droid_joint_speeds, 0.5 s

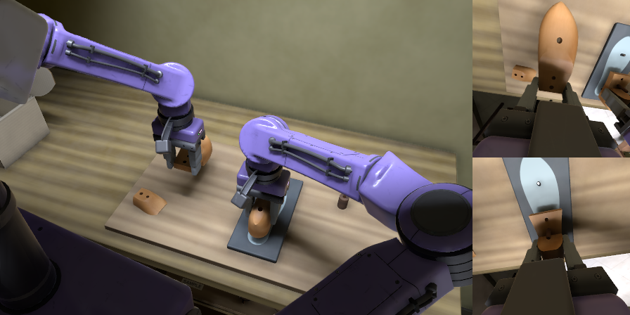R joints 123 37 59 113 -45 -86 85, 448 -137 85, 1 0 -100, 9 -100 0, 44. L joints 155 -2 28 104 4 -62 56, 458 56 140, 1 0 -100, 9 -100 0, 49. Torso joints 654. Base. Camera -47 -323 755, 65 32 -69, 43 -90 -1

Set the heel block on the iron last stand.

[-0.09, 0.00, -0.01, 0.00, -0.11, 0.06, 0.01, 0.64, 0.00, 0.00, 0.00, 0.00, 0.00, 0.00, 0.00, 0.59, 0.000, 0.000, 0.000, 0.000]
